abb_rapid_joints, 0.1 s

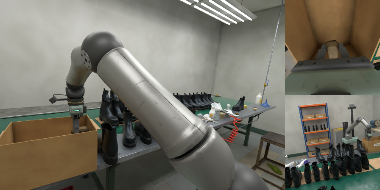R joints -33 46 -35 73 26 68 91, 646 143 159, 0 0 -100, 100 -7 0, 44. Torso joints 513. Base. Camera -43 270 451, 80 -58 -17, -57 -82 6
MoveAbsJ [-33.2,46.2,-34.7,73.4,26.2,68.5,91.4], vmax, fine, tool0;
g_MoveTo 44.0;
Set_torso [512.8];
Set_base [0.0,0.0,0.0];

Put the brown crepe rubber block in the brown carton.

MoveAbsJ [-32.5,49.7,-32.8,76.2,27.8,62.1,90.2], vmax, fine, tool0;
g_MoveTo 42.6;
